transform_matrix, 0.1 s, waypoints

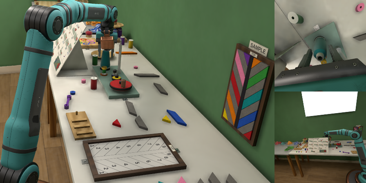R 704 398 103, 0 0 -100, 83 -56 0, 56. Base. Camera -262 -1081 690, 58 71 -41, 80 -60 8
matrix: 0.557 0.831 -0.002 0.704 0.831 -0.557 0.000 0.398 -0.001 -0.002 -1.000 0.103; gripper: 0.056
base: 0.000 0.000 0.000

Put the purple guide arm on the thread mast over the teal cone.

matrix: 0.557 0.831 0.002 0.704 0.831 -0.557 0.002 0.398 0.003 0.001 -1.000 0.107
base: 0.000 -0.001 0.000
